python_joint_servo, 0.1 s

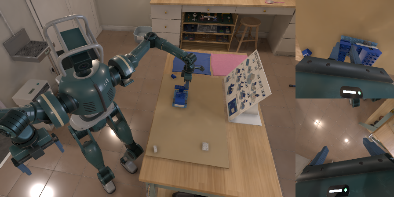R joints -5 127 34 101 -47 105 -150, 339 -340 378, 0 0 -100, 0 100 0, 110. L joints 73 111 -81 105 -86 82 29, 255 575 86, 0 0 -100, 57 -82 0, 31. Torso joints 390. Base. Camera 854 -283 1008, -54 45 -71, 68 73 -5
right.servo_j([-0.088, 2.211, 0.596, 1.765, -0.825, 1.827, -2.617])
right.gripper.move(0.110)
left.servo_j([1.277, 1.939, -1.413, 1.834, -1.499, 1.434, 0.509])
left.gripper.move(0.031)
torso.move(0.390)
base.move(0.000, 0.000, 0.000)

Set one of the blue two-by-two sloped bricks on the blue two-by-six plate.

left.servo_j([1.273, 1.941, -1.428, 1.836, -1.504, 1.409, 0.507])
left.gripper.move(0.000)
